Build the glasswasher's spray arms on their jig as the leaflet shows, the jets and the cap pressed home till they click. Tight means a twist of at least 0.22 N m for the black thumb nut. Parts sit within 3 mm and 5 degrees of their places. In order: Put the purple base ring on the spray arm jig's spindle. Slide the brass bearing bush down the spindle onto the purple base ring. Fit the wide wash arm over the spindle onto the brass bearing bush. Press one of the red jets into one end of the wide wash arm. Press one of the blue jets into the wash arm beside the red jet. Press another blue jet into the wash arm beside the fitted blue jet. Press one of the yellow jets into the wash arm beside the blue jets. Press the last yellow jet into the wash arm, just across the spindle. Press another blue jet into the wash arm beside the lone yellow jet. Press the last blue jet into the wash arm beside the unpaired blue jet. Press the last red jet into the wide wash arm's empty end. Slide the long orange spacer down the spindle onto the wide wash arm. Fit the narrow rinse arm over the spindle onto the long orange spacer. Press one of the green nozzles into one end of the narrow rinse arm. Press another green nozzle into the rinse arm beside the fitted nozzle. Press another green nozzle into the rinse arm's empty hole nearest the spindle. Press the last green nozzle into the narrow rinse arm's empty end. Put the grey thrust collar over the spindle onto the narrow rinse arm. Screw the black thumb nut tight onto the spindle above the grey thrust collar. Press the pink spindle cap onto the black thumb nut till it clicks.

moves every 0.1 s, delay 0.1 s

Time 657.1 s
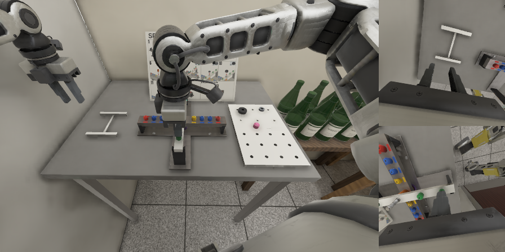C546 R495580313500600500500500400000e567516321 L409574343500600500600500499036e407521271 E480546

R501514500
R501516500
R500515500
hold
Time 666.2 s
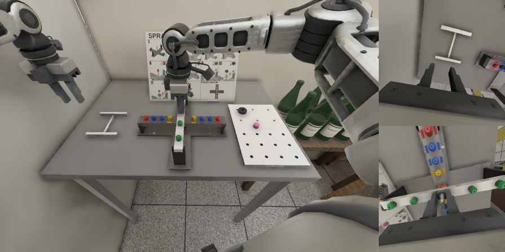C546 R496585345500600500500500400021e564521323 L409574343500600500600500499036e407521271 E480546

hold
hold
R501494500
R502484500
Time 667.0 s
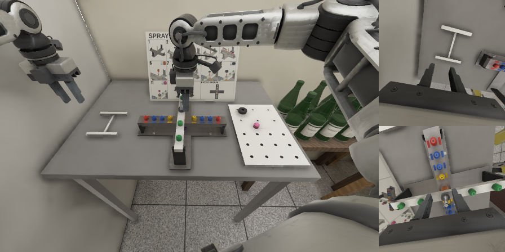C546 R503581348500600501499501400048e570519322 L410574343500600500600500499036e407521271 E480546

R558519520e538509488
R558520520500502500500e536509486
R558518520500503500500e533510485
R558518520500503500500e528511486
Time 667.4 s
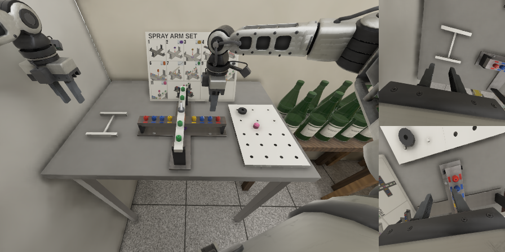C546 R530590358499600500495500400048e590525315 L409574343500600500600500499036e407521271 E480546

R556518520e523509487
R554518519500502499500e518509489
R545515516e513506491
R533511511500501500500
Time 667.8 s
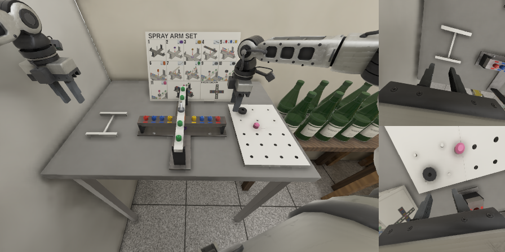C546 R551596365500600500492500400048e597528311 L409574343500600500600500499036e407521271 E480546

R519506507
hold
hold
hold
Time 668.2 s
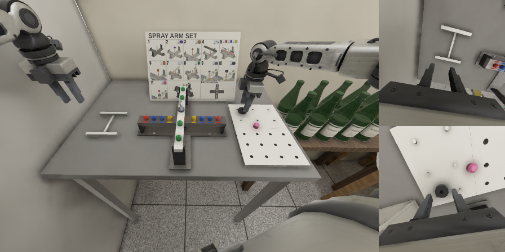C546 R561599368499600499491499400048e599529309 L409573343500600500600500499036e407521271 E480546

hold
R500507500501501499500
R500515501
R500518500
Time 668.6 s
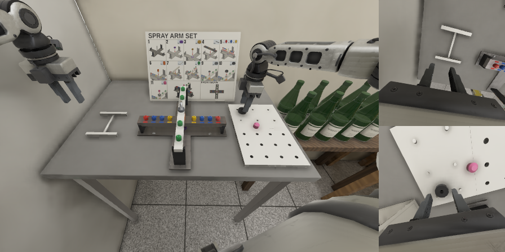C546 R561600369500600500491500400048e599530309 L409573343500600500600500499036e407521271 E480546

R500516500
R500509500
R500503500
R500500500
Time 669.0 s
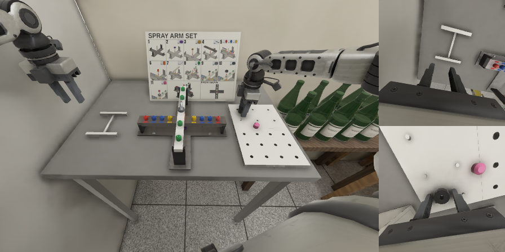C546 R561607369500600500490500400048e598532310 L409573343500600500600500499036e407521271 E480546

hold
R500500500500500500460
R500500500500500500460
R500500500500500500460
R500500500500500500490
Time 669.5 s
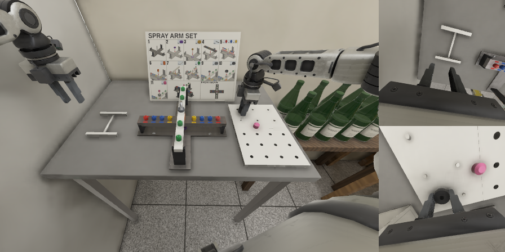C546 R561607369500600500491501400034e598532310 L409573343500600500600500499036e407521271 E480546

R500498500500500500490
R499491500500500500490
R495482498
R481475493
R466472488
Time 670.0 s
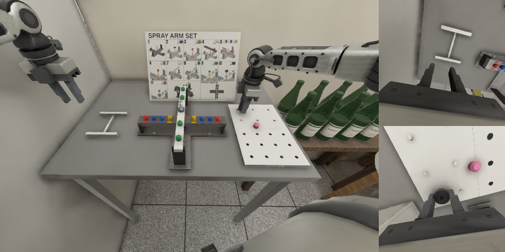C546 R557600367500600501490501400034e599530310 L409573343500600500600500499036e407521271 E480546

R456472485
R451472483
R450473483e481485510
R450473483e477484511
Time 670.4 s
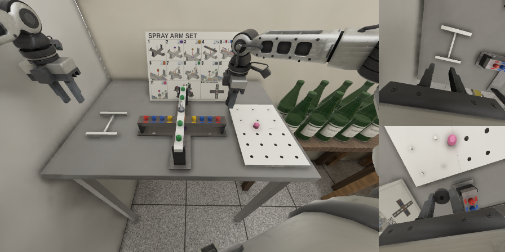C546 R540589361501600501490501400034e594526312 L409574343500600500600500499036e407521271 E480546

R450473482e474484511
R450473482
R450473483
R451473483
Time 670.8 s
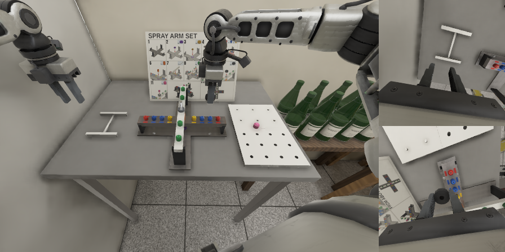C546 R519578353501600501491501400034e583519317 L409574343500600500600500499036e407521271 E480546

R453474484
R457477485
R468483489
R479488492
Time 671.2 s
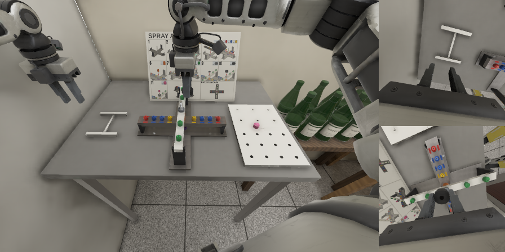C546 R499567347501600501491501400034e568514321 L409574343500600500600500499036e407521271 E480546

R490494496
hold
hold
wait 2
R500508501
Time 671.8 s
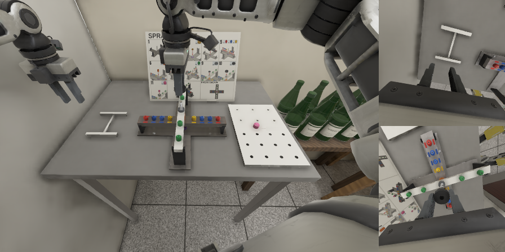C546 R496565345500600500490501400034e563512321 L409574343500600500600500499036e407521271 E480546

R500516501e501504501
R500520501e501505501
R500519500
R500516500
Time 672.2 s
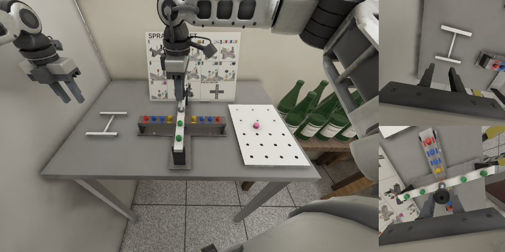C546 R495571345500600500491500400034e563514321 L409574343500600500600500499036e407521271 E480546

R500511500500500501500
R500506500
hold
hold
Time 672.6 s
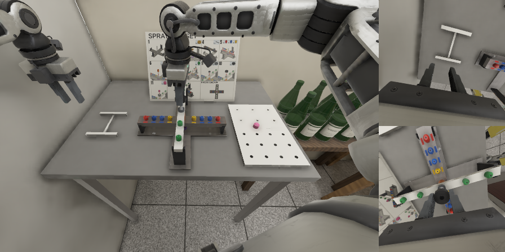C546 R496575345500600500491500400034e564516322 L409573343500600500600500499036e407521271 E480546

R500499500
R500500500
R500506500
R500513500
R500514500
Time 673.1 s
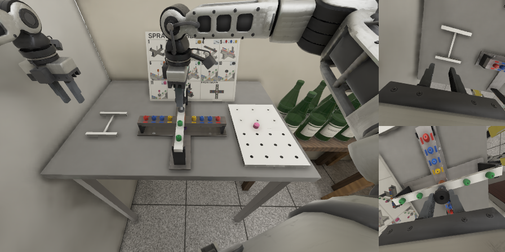C546 R496577345500600500491500400034e564517322 L409573343500600500600500499036e407521271 E480546

R500511500500504500500
R500506500500524500500
R500502501500546500500
R500502501500557500500
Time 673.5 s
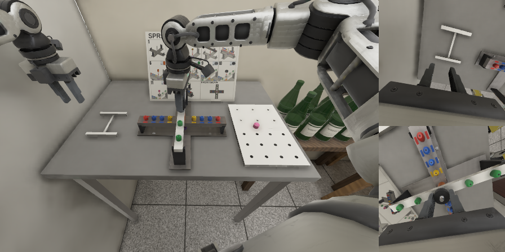C546 R496581345500600500476500403034e564518322 L409573343500600500600500499036e407521271 E480546

R500502501500559500500e498493499
R500502501500560500500
R501502501500560500500
R501502501500560500500
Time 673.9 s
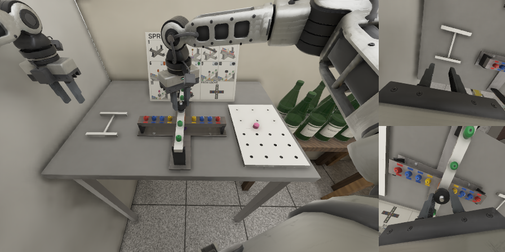C546 R496581345500600500407500464034e563516322 L409574343500600500600500499036e407522271 E480546

R501502501500560500500
R501502501500560500500e497492498
R501502501500560500500
R501502501500560500500
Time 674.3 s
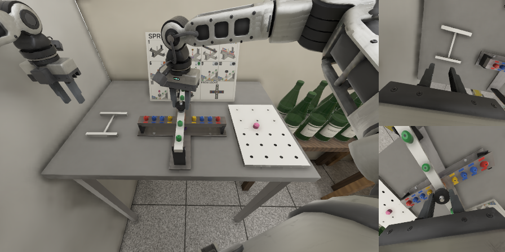C546 R496581345500600500408500538034e562514321 L409574343500600500600500499036e407522271 E480546

R501502501500560500500
R501502501500560500500
R501502500500556500500
R501502500500536500500e498493498
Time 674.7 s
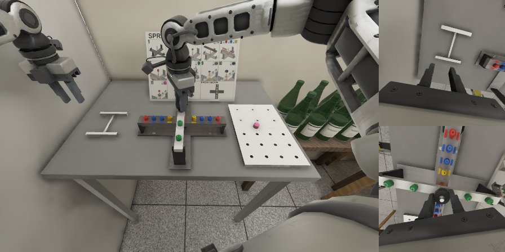C546 R496581345500600500470500596034e562511321 L409573343500600500600500499036e407521271 E480546

hold
hold
hold
R501502501500501500512
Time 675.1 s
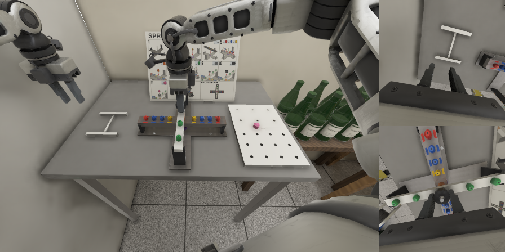C546 R496581345500600500501500600034e561509320 L409574343500600500600500499036e407521271 E480546

hold
hold
hold
R500499499500486500500
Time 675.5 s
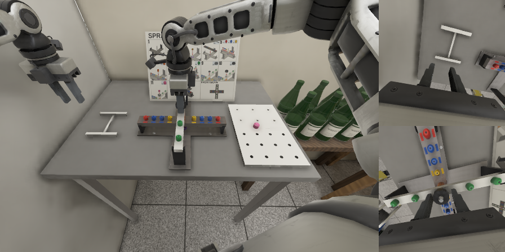C546 R496582345500600500502500600046e561509320 L409574343500600500600500499036e407521271 E480546

R500499500500462500500
R500500500500446500500
R500501500500441500500
R500500500500440500500
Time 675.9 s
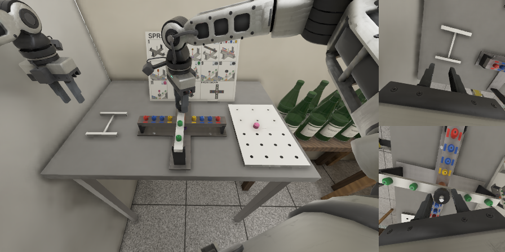C546 R496582345500600500438500578046e562512321 L409574343500600500600500499036e407521271 E480546

R500500500500439500500
R499500500500439500500e500504501
R500501500500439500500
R500500500500440500500
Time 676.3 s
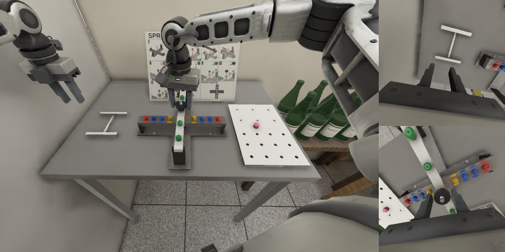C546 R496582345501600500401501511046e563514322 L409574343500600500600500499036e407521271 E480546

R500500500500440500500
R500500500500439500500
R500500500500439500500
R500500500500440500500e502502500
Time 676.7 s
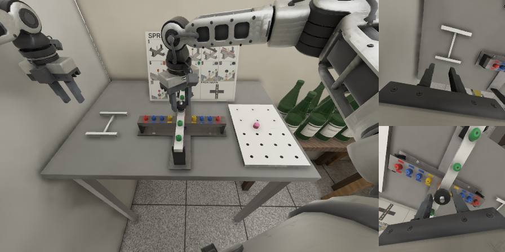C546 R496581345500600500429500429046e563517322 L409573343500600500600500499036e407521271 E480546

R500500500500440500500
R500500500500439500500
R500500500500439500500
R500500500500440500500
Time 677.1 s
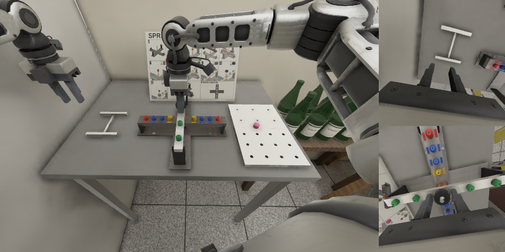C546 R496581345500600500511500401046e564519322 L409573343500600500600500499036e407521271 E480546

R500500500500440500500
R500500500500439500500e502502500
R500500500500439500500
R500500500500440500500
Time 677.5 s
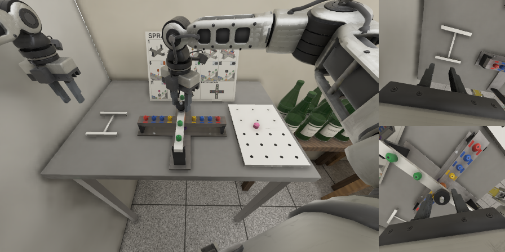C546 R496581345500600500585501447046e564521323 L409574343500600500600500499036e407521271 E480546

R500501500500440500500
R500500500500440500500
R500500500500439500500e500501500
R500500500500439500500
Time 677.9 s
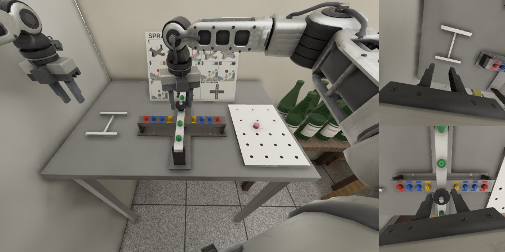C546 R496582345499600500595501532046e565523323 L409574343500600500600500499036e407521271 E480546

R500500500500440500500
R500500500500453500500
R500500501500477500500
R500500500500494500500
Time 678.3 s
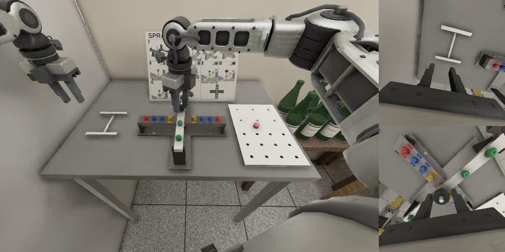C546 R496581345499600499547501588046e565524323 L409573343500600500600500499036e407521271 E480546

hold
hold
R500500500500500500460
R500500500500500500460
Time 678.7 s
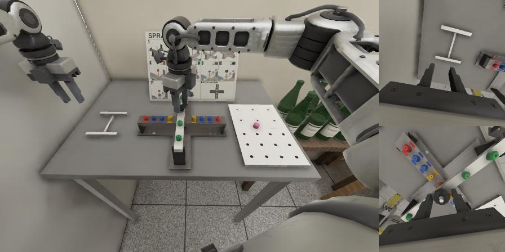C546 R496582345500600499545501589046e565524323 L409573343500600500600500499036e407521271 E480546

R500500501500500500465
hold
R500500501500514500500
R500500501500537500500
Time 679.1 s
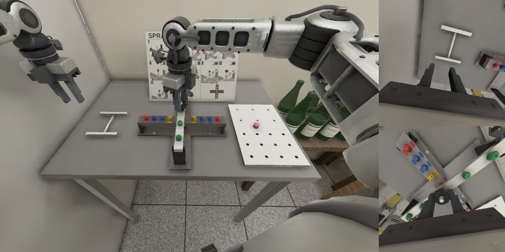C546 R496582345500600499547501588034e565524323 L409573343500600500600500499036e407521271 E480546

R500500501500554500500e501494499
R500500501500560500500
R501500501500562500500
R501500501500562500500
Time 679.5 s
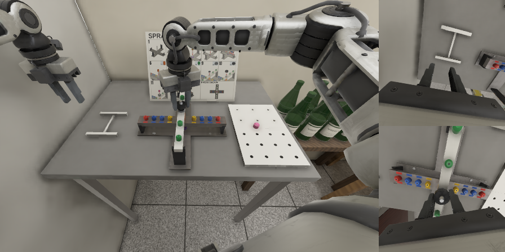C546 R496582345499600500595501530034e565523323 L409573343500600500600500499036e407521271 E480546

R501500501500561500500
R501500501500561500500e500494499
R501500501500562500500
R501500501500562500500
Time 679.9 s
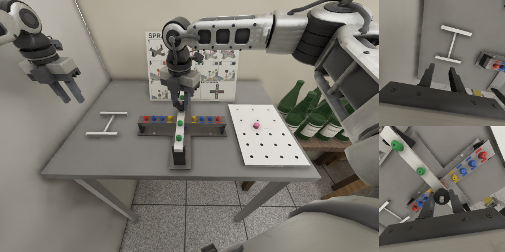C546 R496582345499600500583501444034e565522323 L409574343500600500600500499036e407521271 E480546

R501500501500561500500
R501500501500561500500
R501500501500561500500e499493499
R501500501500561500500
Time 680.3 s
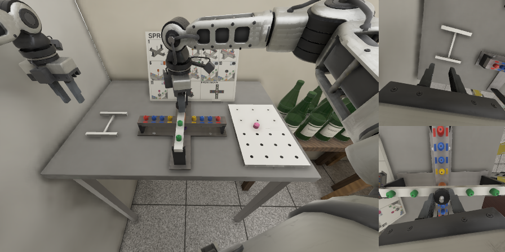C546 R496582345500600501508501400034e564520323 L409574343500600500600500499036e407521271 E480546

R501500501500561500500
R501500500500562500500
R501500500500562500500e499492498
R501500500500561500500
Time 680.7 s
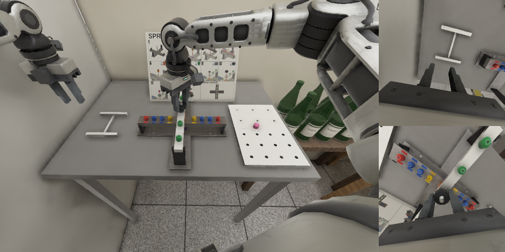C546 R496582345501600501427501432034e563518322 L409574343500600500600500499036e407521271 E480546

R501500500500561500500
R501500500500561501500
R501500500500561500500
R501500500500561500500
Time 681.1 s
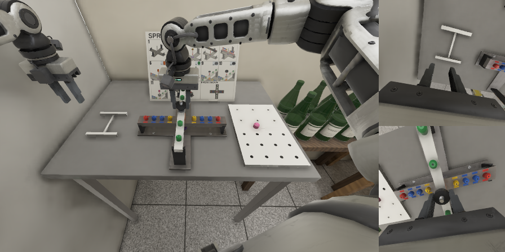C546 R496582345501600500403501526034e562515322 L409574343500600500600500499036e407521271 E480546

R500500500500560500500e498492498
R500500500500560500500
R500500500500561500500
R500500500500561500500
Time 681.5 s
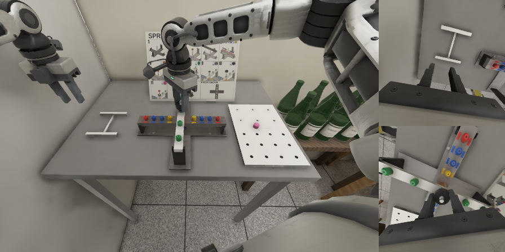C546 R496582345500600499460501592034e562512321 L409574343500600500600500499036e407521271 E480546

R500500500500547500500
R500500501500523500500
hold
hold
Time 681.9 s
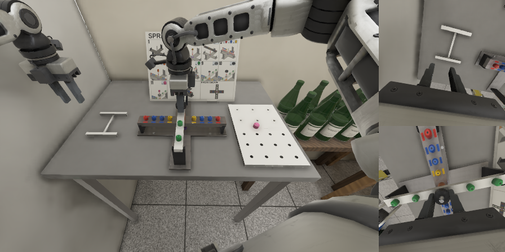C546 R496582345500600499501501600034e561511321 L409574343500600500600500499036e407521271 E480546

R500500501500500500512
hold
hold
hold
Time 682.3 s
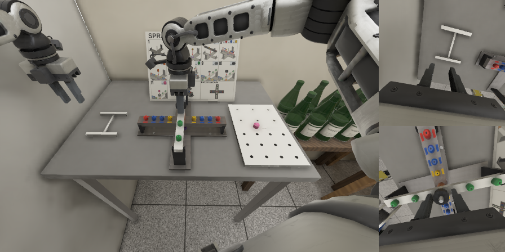C546 R496582346500600499502501600046e561511321 L409574343500600500600500499036e407521271 E480546

R500500499500496500500
R500500499500475500500e500500500
R500500500500453500500
R500500500501442500500
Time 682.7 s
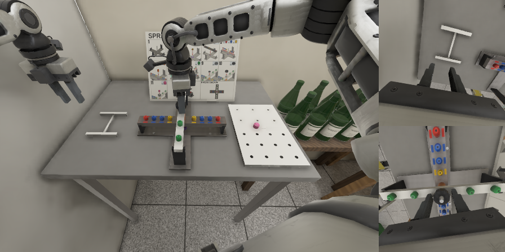C546 R496582345500600499467501594046e561511321 L409574343500600500600500499036e407521271 E480546

R500500500500440500500
R500500500500439500500
R500500501500439500500
R501500500500440500500e502504501
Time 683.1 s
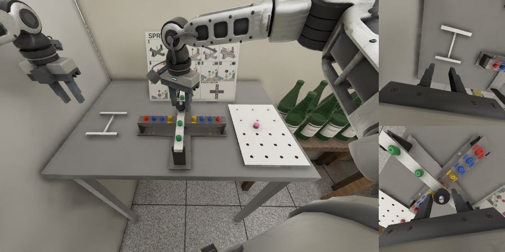C546 R496582345501600500410501543046e562514321 L409574343500600500600500499036e407521271 E480546

R500500500500440500500
R500500500500439500500
R500500500500439500500
R500500500500440500500
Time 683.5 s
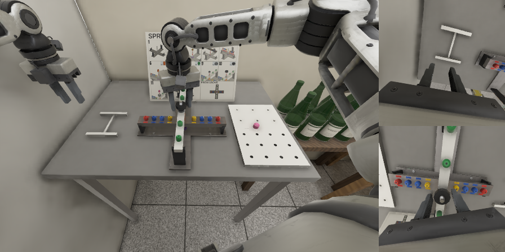C546 R496582345501600500410501456046e563517322 L409574343500600500600500499036e407521271 E480546

R500500500500440500500e502503500
R500501500500439500500
R500500500500439500500
R500500499500440500500
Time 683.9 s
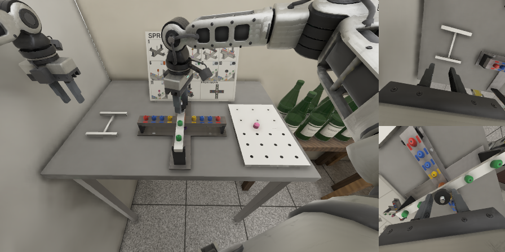C546 R496582345500600501478501402046e564518322 L409574343500600500600500499036e407521271 E480546

R500500500500440500500
R500500500500439500500e501501500
R500500500500439500500
R500499500500440500500
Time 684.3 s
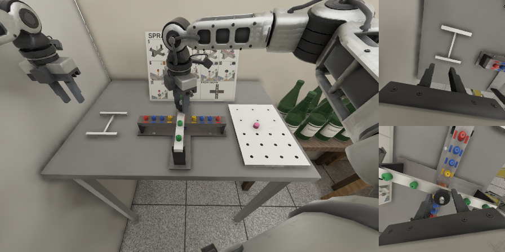C546 R496582345499600501571501429046e564521323 L409573343500600500600500499036e407521271 E480546

R500500500500440500500
R500500500500439500500
R500501500500439500500
R500500500500440500500
